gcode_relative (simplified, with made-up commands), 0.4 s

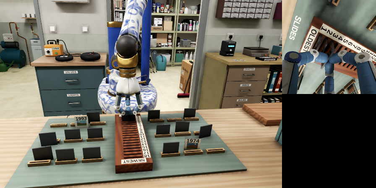R 424 6 70, 6 2 -100, 100 -3 6, 2, tips 0 -11 132, 7 5 132, -6 5 132. Base. Camera 1072 -52 414, -92 15 -37, 15 99 2

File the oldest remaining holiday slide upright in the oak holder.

G91 G1 X-0.7 Y0.9 Z4.8 A0.0 B0.0 C0.0 S7.3
M100 (thumb) 0.0 -5.5 1.4
M100 (index) 5.3 3.7 2.5
M100 (middle) -4.7 3.4 2.3
